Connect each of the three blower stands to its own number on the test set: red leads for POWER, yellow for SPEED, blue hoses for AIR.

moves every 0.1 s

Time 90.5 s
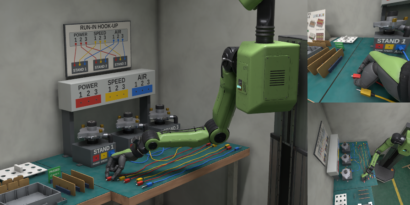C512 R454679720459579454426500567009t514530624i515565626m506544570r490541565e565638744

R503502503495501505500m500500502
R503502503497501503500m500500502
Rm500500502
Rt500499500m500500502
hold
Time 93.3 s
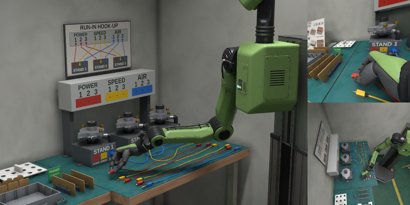C512 R459672725453574452428499569000t515536624i516559626m507544566r490541558e570636751

R530475521500506496500m500500497r500501498
R538477526499511493500t501514496i502485495m500501498r500501498
R543479528499516490500t502516494i503483493m500501498
R545482529500520489500t502520493i503480492r500501499
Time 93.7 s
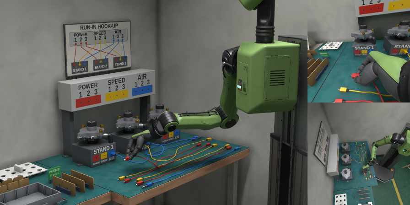C512 R476662737454579461443507582001t515536624i516558625m507545563r490542556e578628768

R547486528501522489500t502523491i504478490
R548489529502523490500t503525489i505476489
R548490530503523492500t503528487i505474487
R549491530505522493500t503527488
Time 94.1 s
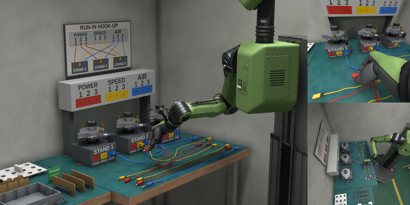C512 R497657751454586480475509596000t516537624i516558625m507545563r490543556e583615782

R548493530506522494500
R548494530507521496500i505473487
R548494530508520497500
R547495530509519497500
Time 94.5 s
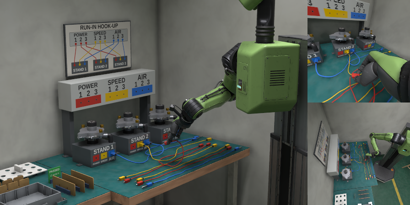C512 R518654765456590503505500600000t516536624i516558625m507545563r490543556e586602791

R545496529509518497500
R541497526509515498500
R534498522508510498500
R525499516506507498500
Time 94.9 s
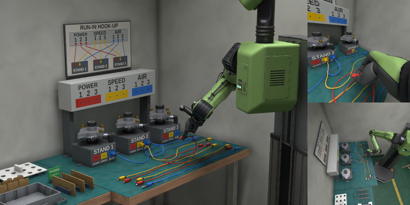C512 R534652777460589521523487596000t516536624i516558625m507545563r490543556e588591796

R518499511504504498500
R511499507503502498500t503524490i504477490
Rt502516494i503484494
Rt501512496i501488496
